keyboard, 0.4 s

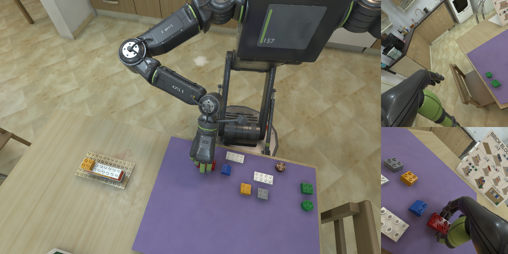R 50 705 298, -1 100 0, -20 0 -98, 34, tips 15 22 125, 24 71 126, 6 71 126, -10 40 65, -22 40 59. L 547 433 240, 0 100 0, 11 0 99, 96, tips 15 12 123, 21 -106 124, 4 -106 125, -13 -107 122, -28 -104 102. Base. Camera 738, -1 85 53, 100 1 0

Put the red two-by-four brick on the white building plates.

R> f6 x22 thumb 2 22 -8 index -1 -10 -4 middle -1 -10 -5 ring 0 0 -1
